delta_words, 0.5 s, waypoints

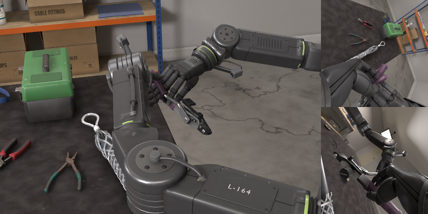R 8 523 1109, -53 82 -19, -49 -49 -72, 18, tips 14 24 104, 18 55 105, 3 54 106, -11 54 103, -23 50 91. L -31 470 1102, 61 17 77, 60 -74 -31, 8, tips 13 -27 104, 18 -48 104, 3 -47 105, -10 -48 101, -24 -46 92. Camera 802, -2 44 90, 100 4 0

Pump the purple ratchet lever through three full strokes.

R right 1 up 4 near 2 tipaway 0 close 14t501529487i499482494m500494496r500495498l500500500 L right 2 tipnear 1 close 8t501479493i499505497m500507497r500503500l501501500
